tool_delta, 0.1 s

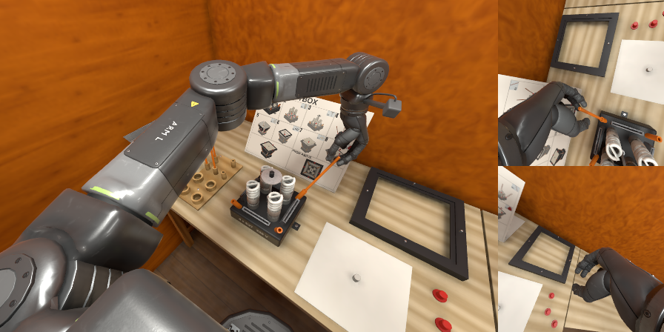R 438 253 144, 0 100 0, 72 0 70, 20, tips 15 29 124, 24 64 125, 6 64 125, -10 40 66, -21 40 59. L 234 376 398, -48 87 -15, -85 -50 -16, 22, tips 15 -29 124, 24 -65 125, 7 -65 125, -10 -40 66, -22 -39 60. Base. Head 30 43. Camera 1394, -1 71 70, 100 2 0

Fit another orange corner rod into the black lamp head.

R500500500t500500500r500500500l500500499 L501503466501499500497t500498500i500501500m500501500r500500500l501500500 B500500500
